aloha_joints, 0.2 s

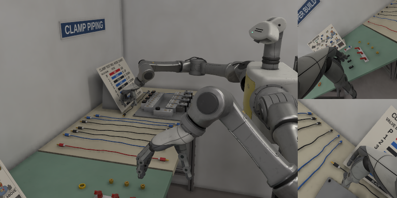R joints 61 65 -52 82 -116 63 -145, 732 -329 910, 0 0 -100, 100 -5 0, 12, tips 16 30 122, 18 71 124, 7 47 80, -11 44 72. L joints -12 70 48 135 81 -97 27, 403 528 1052, 0 0 -100, -100 0 0, 104, tips 9 10 133, 25 -112 135, 7 -113 135, -11 -113 131. Torso joints 650. Base. Camera 327 1162 1469, 18 -93 -32, -98 -18 -1
[-0.204, 1.217, 0.834, 2.356, 1.415, -1.688, 0.468, 1.00, 0.009, 0.010, 0.133, 0.025, -0.112, 0.135, 0.007, -0.113, 0.135, -0.011, -0.113, 0.131, 1.063, 1.127, -0.899, 1.434, -2.033, 1.098, -2.531, 0.12, 0.016, 0.030, 0.122, 0.018, 0.071, 0.124, 0.007, 0.047, 0.080, -0.011, 0.044, 0.072, 0.650, 0.000, 0.000, 0.000]

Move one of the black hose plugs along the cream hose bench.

[-0.204, 1.218, 0.833, 2.355, 1.414, -1.687, 0.468, 1.00, 0.009, 0.010, 0.133, 0.025, -0.112, 0.135, 0.007, -0.113, 0.135, -0.011, -0.113, 0.131, 1.066, 1.112, -0.904, 1.424, -2.043, 1.097, -2.526, 0.12, 0.016, 0.030, 0.122, 0.017, 0.071, 0.124, 0.007, 0.048, 0.080, -0.011, 0.044, 0.072, 0.650, 0.000, 0.000, 0.000]
